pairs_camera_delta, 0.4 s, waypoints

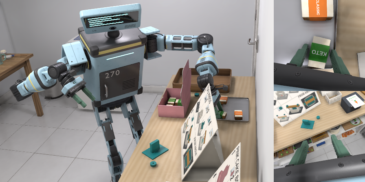R -228 49 1528, 71 70 -6, -49 42 -76, 58. L 463 125 1819, 43 87 23, -46 43 -78, 57. Base. Camera 974, -11 -89 -43

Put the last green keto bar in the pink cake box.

R: position x=+0 y=+0 z=+0 | L: position x=+0 y=+0 z=+0 rotation rx=+0.3 ry=+0.2 rz=+0.3 grip=-22 | base forward=+0 left=+0 turn_left=+0.0
